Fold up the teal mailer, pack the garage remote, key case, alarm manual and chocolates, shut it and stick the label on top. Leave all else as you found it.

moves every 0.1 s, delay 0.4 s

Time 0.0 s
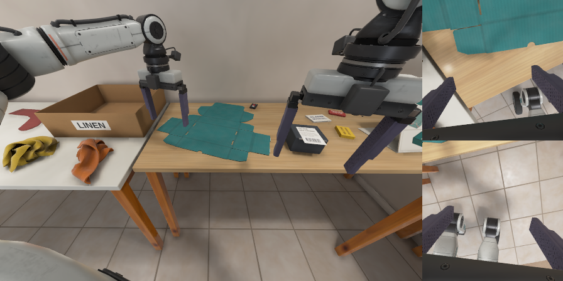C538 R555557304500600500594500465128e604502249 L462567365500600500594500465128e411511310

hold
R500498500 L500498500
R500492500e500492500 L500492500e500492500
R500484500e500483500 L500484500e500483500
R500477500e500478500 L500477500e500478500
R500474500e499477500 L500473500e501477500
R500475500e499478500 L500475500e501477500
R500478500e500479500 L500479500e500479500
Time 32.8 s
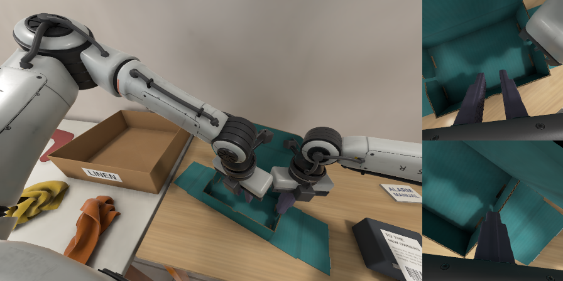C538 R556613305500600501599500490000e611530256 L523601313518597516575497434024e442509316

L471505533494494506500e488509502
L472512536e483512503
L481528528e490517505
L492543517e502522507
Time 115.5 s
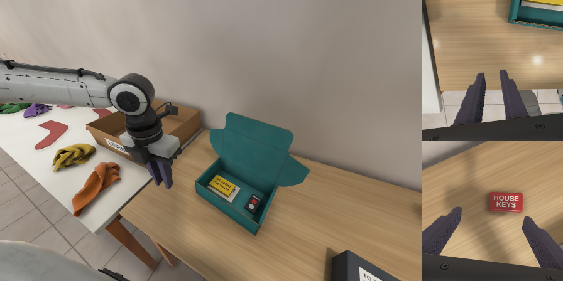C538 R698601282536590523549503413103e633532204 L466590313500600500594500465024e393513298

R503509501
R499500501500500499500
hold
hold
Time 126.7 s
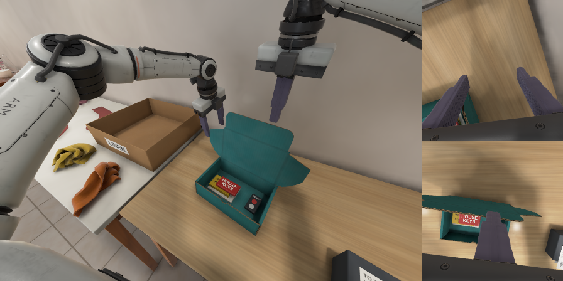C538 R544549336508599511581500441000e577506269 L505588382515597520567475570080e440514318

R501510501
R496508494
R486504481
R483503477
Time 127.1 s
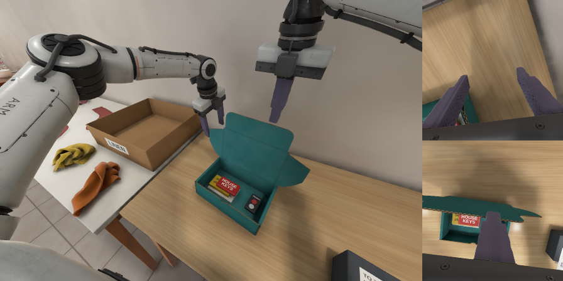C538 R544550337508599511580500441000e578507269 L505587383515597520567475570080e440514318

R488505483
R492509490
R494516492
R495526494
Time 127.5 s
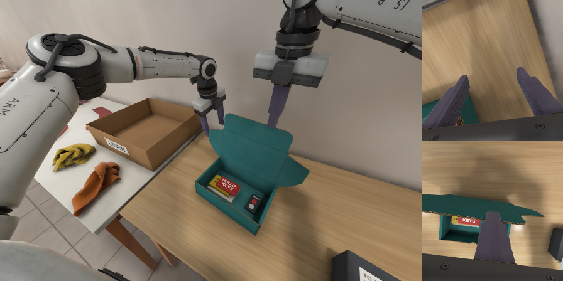C537 R540553331508599512580500440000e581508268 L505587383515597520567475570080e440514318

R498537497
R500544501
R501538501
R500532501
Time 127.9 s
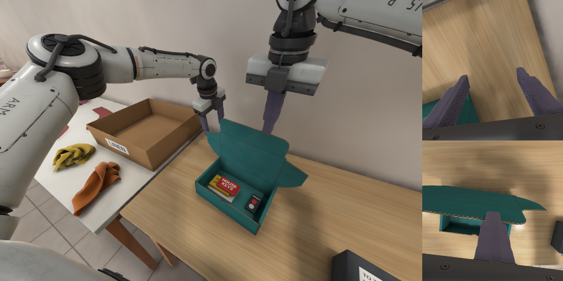C537 R537554327508599513580501440000e584509268 L505587383515597521567475570080e440514319

R502527503
R505523506
R506520508
R505509506
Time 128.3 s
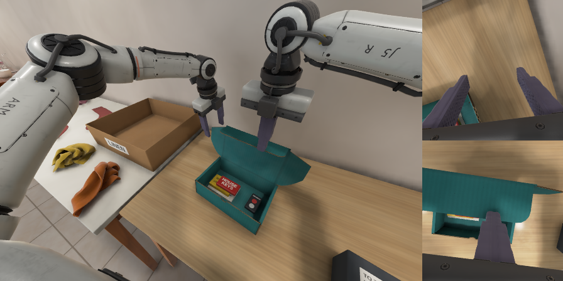C538 R537570326508599511580500440000e587516269 L505587383515597520567475570080e440514318

R502492502
R500479500
R499474498
R498475497
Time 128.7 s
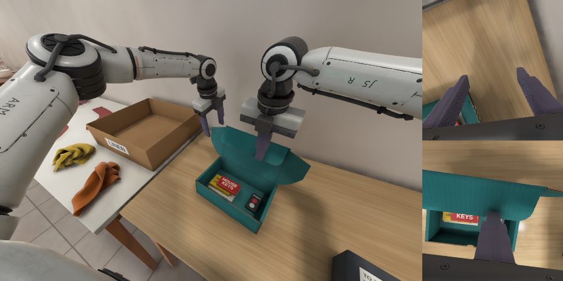C538 R538579329508599511580500440000e588519270 L505587383515597520567475570080e440514318

R496477494
R494479492
R493479491
R501484492501503501540e503488494
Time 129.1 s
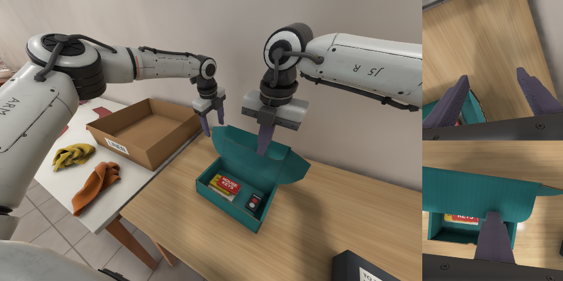C538 R538570328508599511580500440000e586515269 L505587383515597520567475570080e440514318

R516493496502510501540
R527500498502516502540
R530503499502518502540
R530503499503518502540
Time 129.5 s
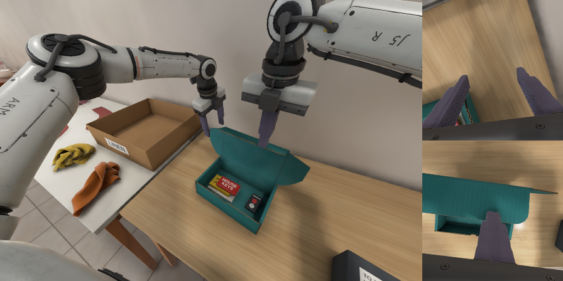C538 R536561325508599512580500440000e586510267 L505588382515597520567475570080e440513318

R530502499503517502540
R530502499503517502526
R530502499503517502500
R530502499503517502500
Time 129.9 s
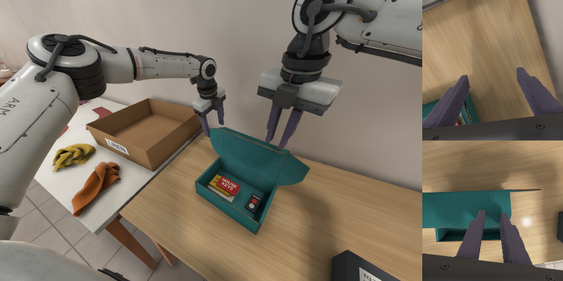C538 R547561324508599513564505423047e595510262 L505588382515597520567475570080e440514318

R530502499503517502500
R530502499503518502500
R530501499503518502500
R529503499503517502500
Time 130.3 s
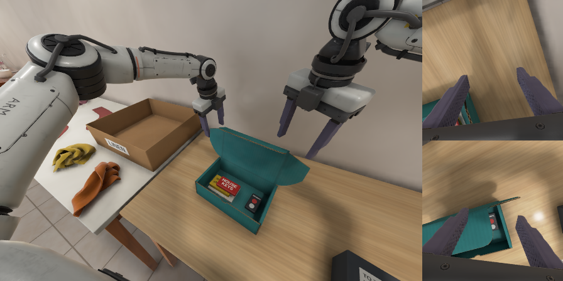C538 R560561323509598516541511410080e603512257 L505588382515597520567475570080e440514318

R529506499503517502500
R527511499503517502500
R522518499502517502500
R515524500502517502500
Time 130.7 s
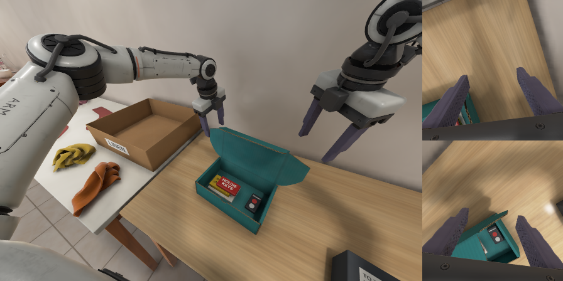C538 R573562323510598518515516403080e610513251 L505588382515597520567475570080e440514318

R508527500503517502500e506508496
R503529500503517501500
R501529500503517502500 L500500500
R496529503503516502500
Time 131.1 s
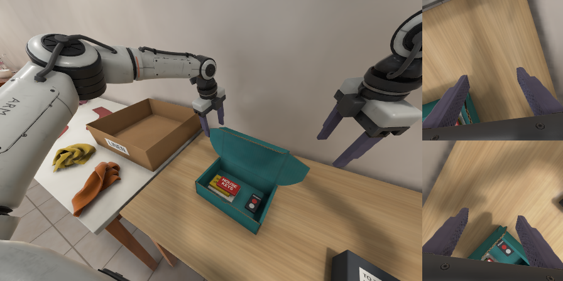C538 R584570323512597519486521403080e615517247 L505588383515597520567475570080e440514318

R491527507503515502500
R490519507502511501500
R495509504
hold
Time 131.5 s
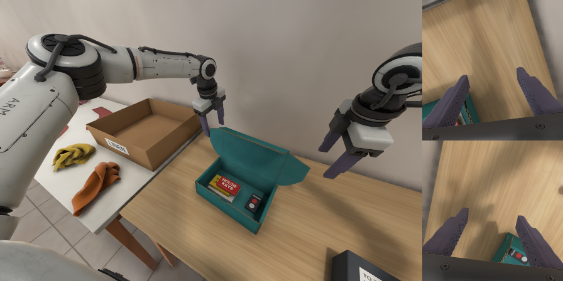C538 R585581323514597520464524410080e616522247 L505588383515597520567475570080e440514318

hold
hold
hold
hold
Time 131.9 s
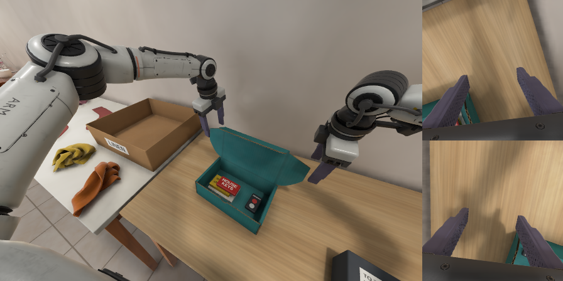C538 R582587325515597520452525416080e615524250 L505588383515597520567475570080e440514318

hold
R500500499
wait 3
R499501505499500501500 L502501500498500501500
R498502508497499503500 L504502499497499502500
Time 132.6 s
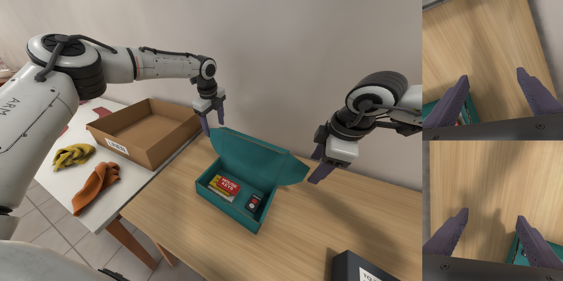C538 R582587325515597520453525416080e615524249 L505588383515597520567475570080e440514318

R496502505 L503502496
R494500499 L500500493
R492499495 L497498492
R493499494 L496499491
R492499493 L497500489
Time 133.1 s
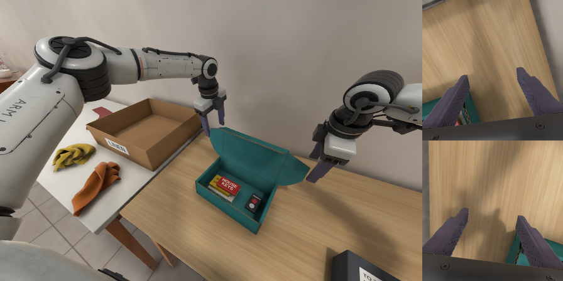C538 R581588327512598518453521415080e613524251 L506588382513598517567479571080e443514318

R489499492 L497499487
R486499492 L497499485
R483498493 L499499482
R480498495 L503499479e492489494
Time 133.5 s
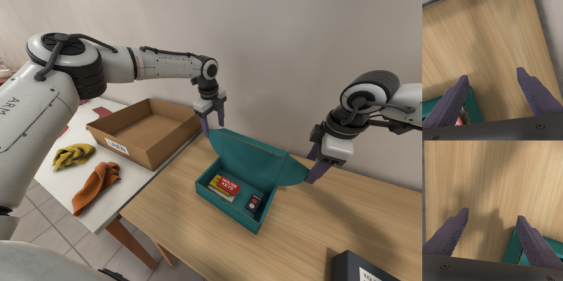C538 R579588324513598518453522414080e614524251 L504588378513598518567478571080e438513317

R478498497 L505498478
R479499498 L506499479
R482499500 L506499482
R489499500 L505499489
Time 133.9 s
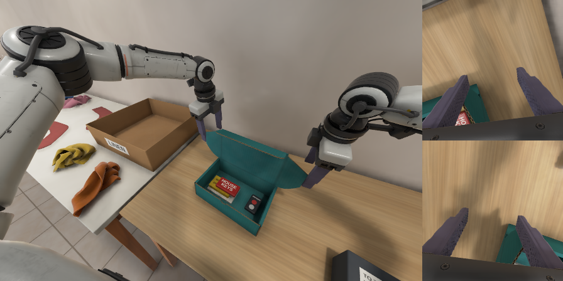C538 R573588321513598518454522414080e613523251 L502588372513597518567478571080e434510316

hold
R499500500 L501499499
hold
R500500500500501500500
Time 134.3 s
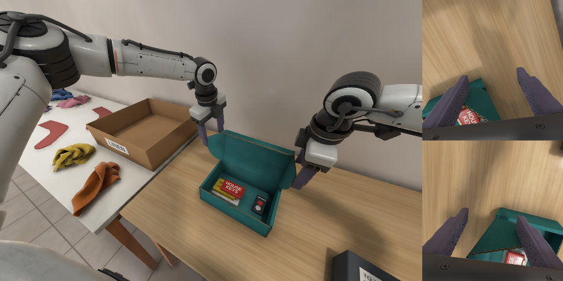C538 R566587320513598518453522414080e610522255 L504588365513598518567478571080e432507314

R501501499498504502500
R501502498495506505500
R501502497495507507500
R501501497495508506500
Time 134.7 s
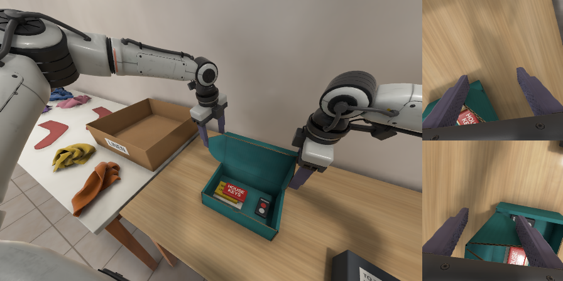C538 R565587320513598518453522415080e610522255 L504588365513598518567478571080e432507314

R500500498497505504500
hold
hold
R500500500500500500460
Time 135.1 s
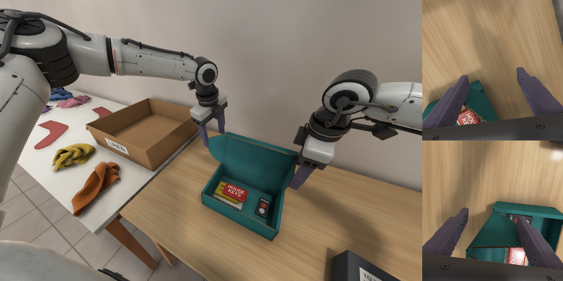C538 R566588319506599510443512419080e610524255 L504587365513598518567478571080e432507314

R500500500500500500460
R500500500500500500460
hold
R500500500500501500470
hold
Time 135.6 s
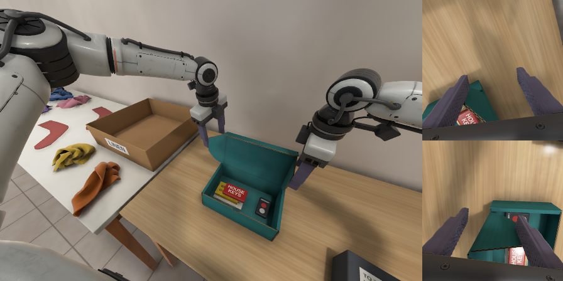C538 R566588319505599509442510419080e611524255 L504588365513598518567478571080e432507314

R499500500500499500500
R497500498497496501500
R494501495495494503500
R493502494494493503500
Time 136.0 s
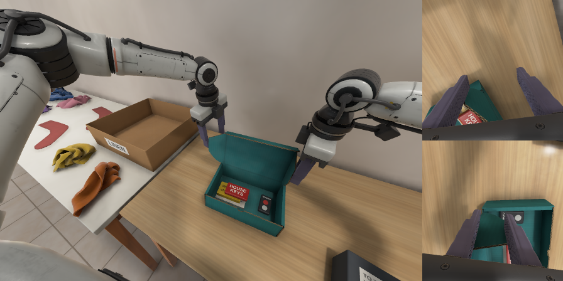C538 R566588319505599509441510420040e610524255 L504587365513598518567478571080e432507315

R493502493494492503500 L500500499500499500500
R495501496 L498500497501493499500e496500500
L496500494502488499500e494501500
L499500488501491499500
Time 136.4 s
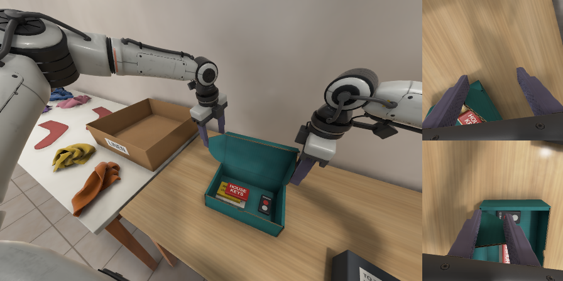C538 R564589317502600503448504415038e609525256 L504588365513598518567478571080e432507315

L503500483
L507500482
L510501482499498500500
L511504483493495503500
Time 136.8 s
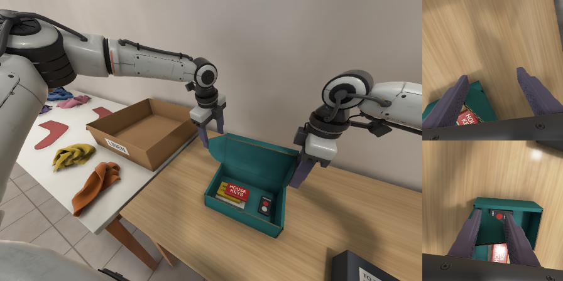C538 R563589316500600500451500413038e609526257 L503588363511597521559477577080e430507314

L510506485487493506500
L511507488485492507500
L512507490486492507500
L509504493491495505500
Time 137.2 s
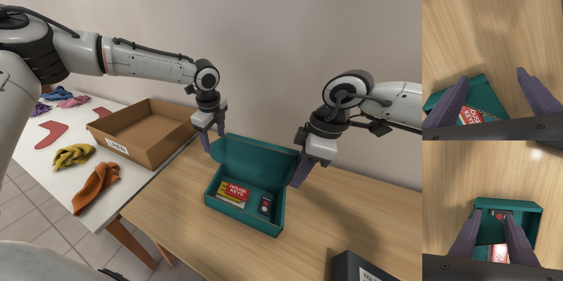C538 R563589316500600500451500413038e609526257 L505588355510598519557478579080e432506314

hold
hold
hold
R506501512500499500500 L502499503501499499500
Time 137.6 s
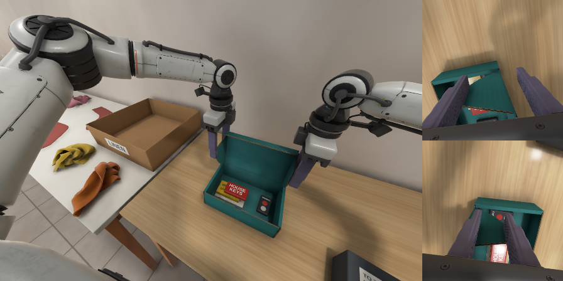C538 R563589316500600500451500413038e609526257 L510590350499600499549501587080e445510316

R512502522500498500518 L504498505502498499476
R509502517e493500507 L503498504
R504502506e498497501
hold
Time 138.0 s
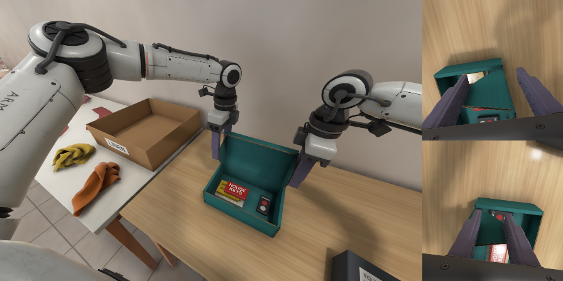C537 R564589318500600500452500412038e608526258 L510590351499600499548501588080e445510317

hold
hold
R499499500500499501500 L501500500500501499500
R496498502501493505500 L503499498497506496500
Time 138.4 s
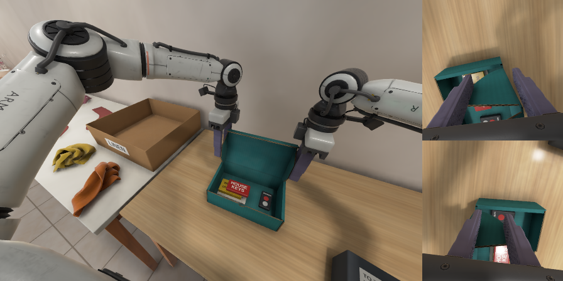C538 R566590322500600500453500412056e607526259 L511590351500600500547500588056e446510316

R493498503503487508500 L506498496495512493500
R492497502505485509500 L507496495495516491500
R492495499507485508500 L504495494497515490500e483503501
R491496493511490502500 L498497489505509490500
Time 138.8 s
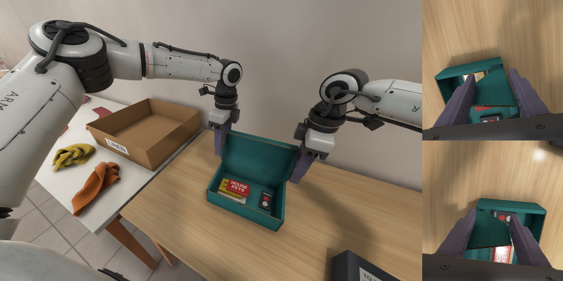C538 R566589322497600501457499410056e607526258 L511590351502600498550501586056e445510317

R490499487515496495500 L494499485513503491500
R490501484516499491500 L492502484516500492500
R492504487516500490500 L493505487516499492500
R494507489515501490500 L495508490516499493497
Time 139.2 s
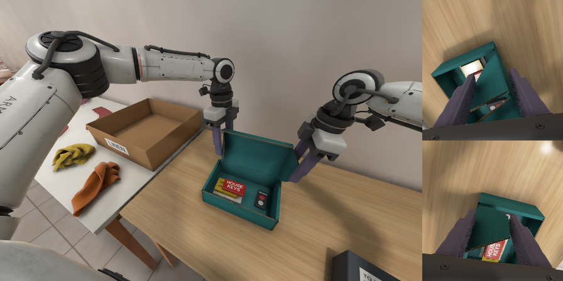C538 R563588322487599507474504403056e613528253 L513588349513599493566496575056e436512317

R494508489515501490500 L495508490516500493509
R494508490515500491500 L494509489517500493500e479503494
R495509491515500490500 L494510489517499493500e480515499
R496510491515501490500 L495511490516499493500e483525504
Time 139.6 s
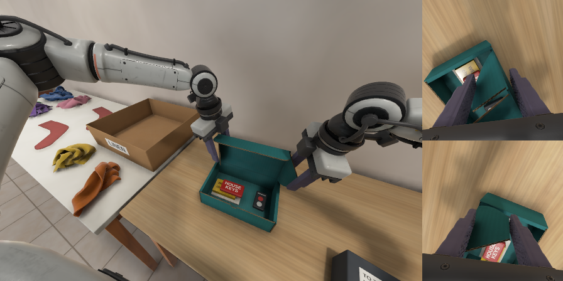C538 R560590317500595530478530407056e617527247 L510590343525595517564470571057e421507312

R495511491514501491500 L496512491515499493500e486529506
R495513489508500495500 L495513491510500495500e488528505
R495515488502499498500 L492517490e491524503
R497514492 L493517493e497517503
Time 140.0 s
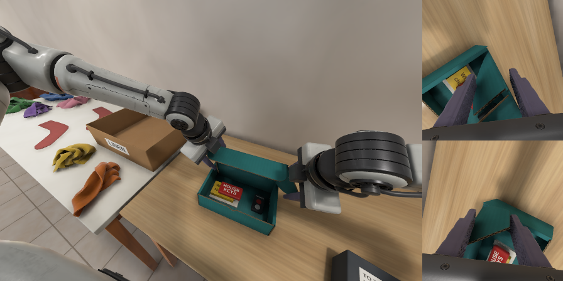C538 R558593313515584552483554417057e616527249 L508593339534585541559447561057e413512311

hold
hold
R499505499 L495517497500500503490
hold
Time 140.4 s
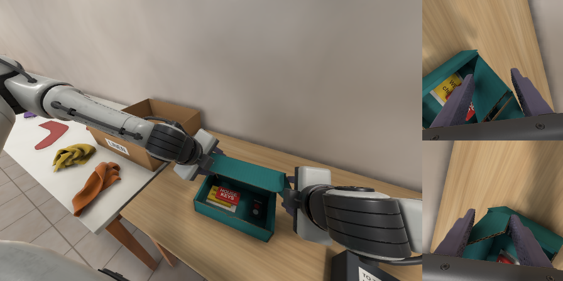C537 R556596309519576562485564425058e615530251 L506594336541576551554435554062e407520312

hold
R501500496491503499500 L492504495494498507500e504499502
R502496492484506501500 L489493492488497510500e505492500
R504492494483506504500 L491491499486498509500e504490499
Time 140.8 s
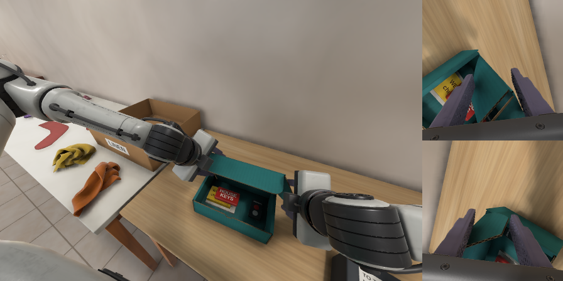C537 R556597308519577561485564425058e615530251 L506594336540576550554436554062e407520312

R503493493485504507500 L495491505486499506503e505494500
R502497496491502505500 L498495505491499503500e502496500
R501499499497501502500 L500498502497500501500e501500501
L500499500e499500500
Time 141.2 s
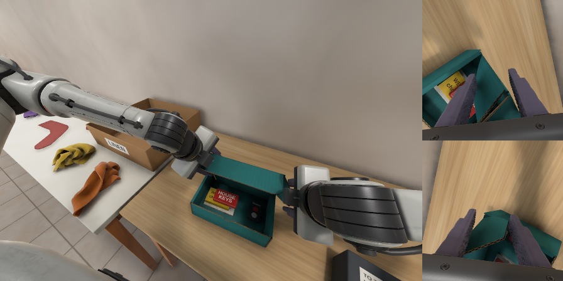C538 R557595306521585548480552417056e614526251 L503592333532586541558448563053e409517311

hold
hold
R496499493493500503500 L497500498493499502500
R492497487487501507500 L494499497486498504500
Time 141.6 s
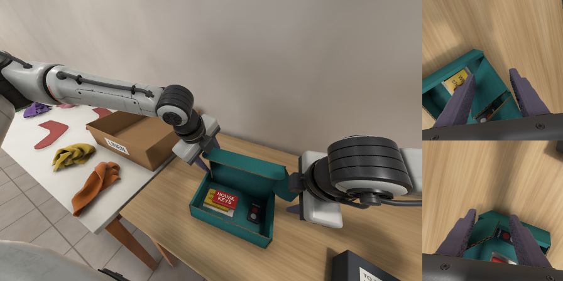C538 R558594304516591538475541412056e615526249 L502591335527591531560459569056e410517311

R490496487485503508500 L493499497484497504500
R488497490485505508500 L495499497485496503500
R485499493491505505500 L497499498490498502500
R484501496497505502500
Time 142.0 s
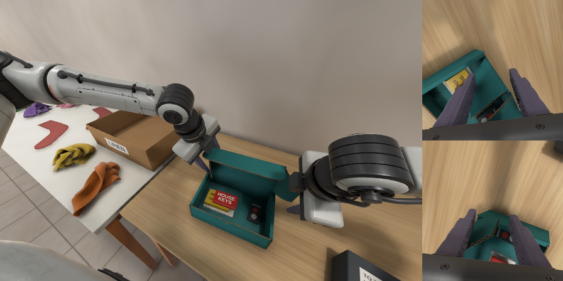C538 R556593302512595529472531409056e615526249 L501590334524595522560468573056e411517312

R484501499
R486501502
R492501503
hold
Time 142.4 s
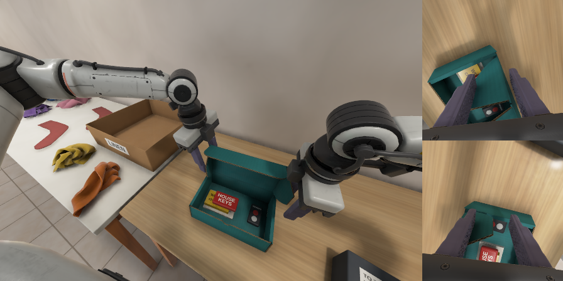C538 R551593298506599515464516408056e612526253 L499590333520598508559481579056e412517313

hold
R495501498502503499500 L498500497502502499500
R490503495504505498500 L496501494504504498500
R490508493509503496500 L493504493510502497500
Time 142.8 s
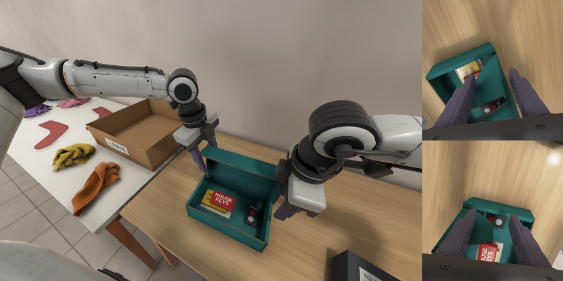C538 R547593299506599514463516409056e610525256 L499590334520598508559481579056e412517313

R494513493514501493500 L493508492515500495500
R497515492517500492500 L494510492517500494500
R497514494516499493500 L494509493516500494500e483504491
R498509497509499496500e490498508 L496506495509500496500e490503494
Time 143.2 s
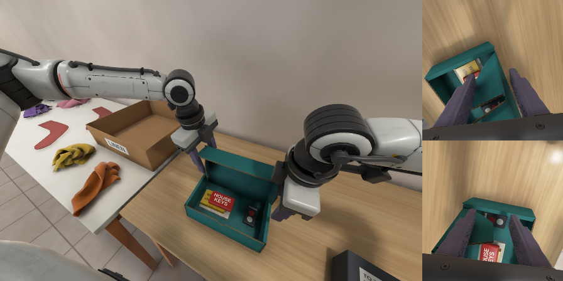C538 R544594298509598519459521411056e608525258 L498590332522597512561476576056e408518311

R499503499 L499502498
L500501500500500500500
R500500500500500500500
hold
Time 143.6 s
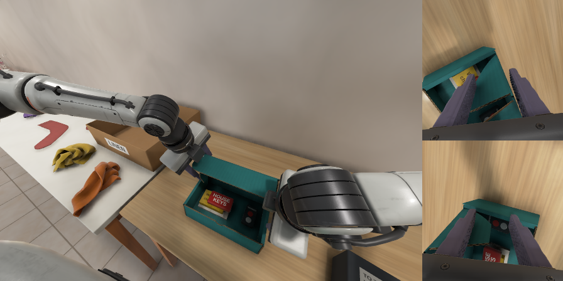C538 R543600295518590541462545419056e603524261 L495594329530589535558454567056e401520307

hold
R496501494 L501498506
R494503490 L502495511500500500478
R496503492 L501496509
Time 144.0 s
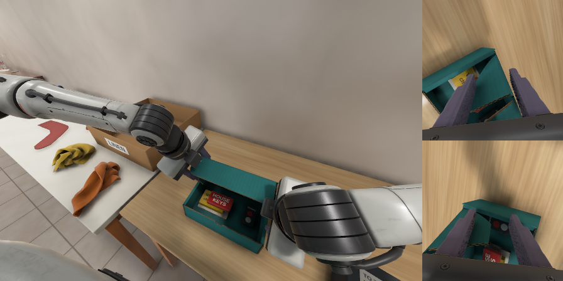C538 R543600295519589542462546419056e603524261 L495594329530588535558453567056e401520307

R499501497
hold
hold
hold
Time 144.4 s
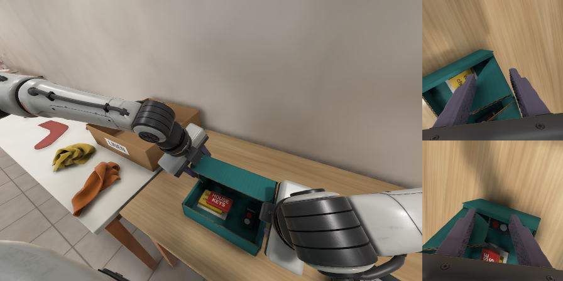C538 R541601292519589542462546419056e602524263 L496593331530589535558454567056e401520308

L501501500500499500496
R498500501
R496500502
hold
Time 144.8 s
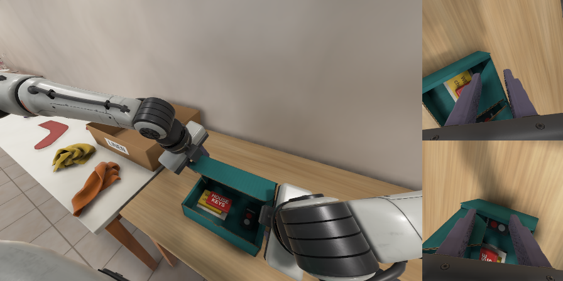C538 R541601292519589541462546419056e602524263 L495592332531589535558453567036e401520307

hold
hold
R497500498 L498503496500502499500
R495500495 L495504492499504498500
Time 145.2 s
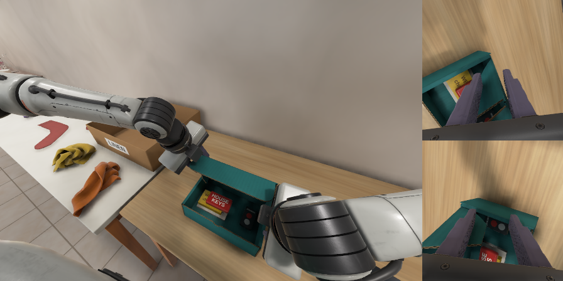C538 R540601292519589541462546419056e601524263 L496592332531589535558454567035e401520307

R495499493 L494505491
R496499494 L494504492499501500500
R498500497 L496503496
L498502499499500500500
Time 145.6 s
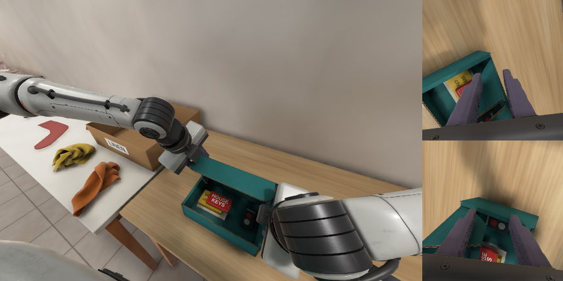C538 R539601291519589541462545419056e600524264 L495593331532589534559453566033e398521306

hold
hold
L500500500500500500500
hold
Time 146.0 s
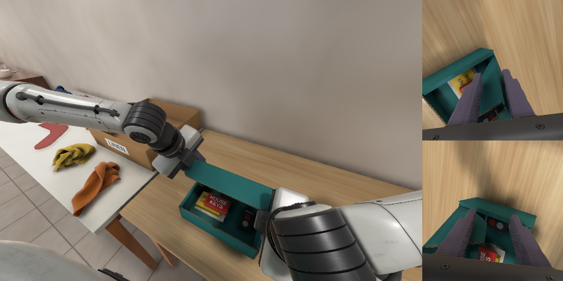C538 R538601289519589542462546419056e599524265 L493594328533589532560454566034e396522305

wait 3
R499500500 L499504500501499500500
R498500500 L499507499
R497500499 L498508498
R498500498 L497508497
R498499499 L497507497
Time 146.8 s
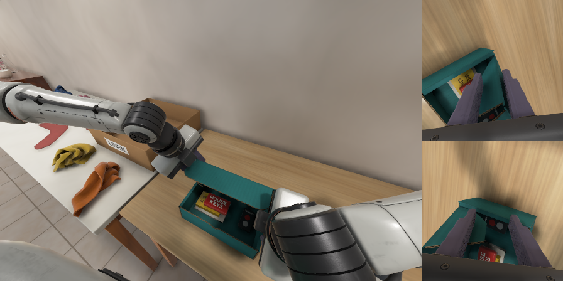C538 R538601289519589541462546419056e599524265 L493594328533589532560454566034e396523305

L498506498499500501496
L499504498499500501509
L499504498499500501490
hold
